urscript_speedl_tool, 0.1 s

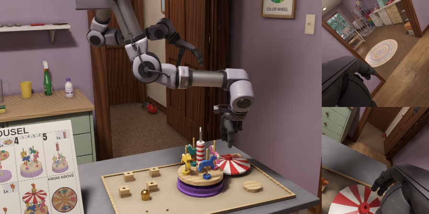R 230 488 1239, -1 100 0, -6 0 100, 49, tips 15 15 125, 23 79 125, 5 79 125, -11 40 66, -27 38 59. L 131 301 1763, 8 100 0, -99 8 -7, 96, tips 15 12 123, 26 -105 124, 5 -106 125, -16 -106 122, -40 -102 103. Base. Camera 612, -1 28 96, 100 2 0

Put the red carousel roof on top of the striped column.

speedl(in_tool([-0.026, 0.040, 0.098, 0.00, 0.00, 0.00]), a=5) # right
rq_move(124) # right
set_thumb([0.000, 0.000, 0.000]) # right
set_index([0.000, 0.000, 0.000]) # right
set_middle([0.000, 0.000, 0.000]) # right
set_ring([0.000, 0.000, 0.000]) # right
set_little([0.000, 0.000, 0.000]) # right
speedl(in_tool([0.000, 0.000, 0.000, 0.00, 0.00, 0.00]), a=5) # left
rq_move(0) # left
set_thumb([0.000, 0.000, 0.000]) # left
set_index([0.000, 0.000, 0.000]) # left
set_middle([0.000, 0.000, 0.000]) # left
set_ring([0.000, 0.000, 0.000]) # left
set_little([0.000, 0.000, 0.000]) # left
set_base([0.000, 0.000, 0.00])
